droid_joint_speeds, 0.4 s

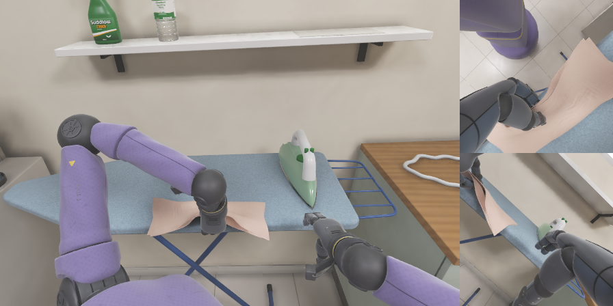R joints 130 23 -101 111 -125 40 -115, 575 58 902, 25 29 -93, 62 69 38, 83, tips 17 -11 104, 26 92 106, 7 92 106. L joints -4 136 45 136 107 -79 -63, 457 299 917, 61 61 -50, 35 35 87, 1, tips 17 -32 107, 26 -48 108, 7 -48 108. Torso joints 117. Camera 143 -130 1420, 58 63 -51, 72 -70 -5

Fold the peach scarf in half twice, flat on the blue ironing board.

[0.01, 0.00, 0.00, 0.01, 0.01, 0.01, 0.00, 0.00, 0.000, 0.000, 0.000, 0.000, 0.000, 0.000, 0.000, 0.000, 0.000, 0.24, 0.01, 0.02, -0.20, -0.15, -0.30, -0.26, 1.00, 0.000, -0.008, -0.004, 0.000, 0.005, -0.003, 0.000, 0.003, -0.001, -0.003]
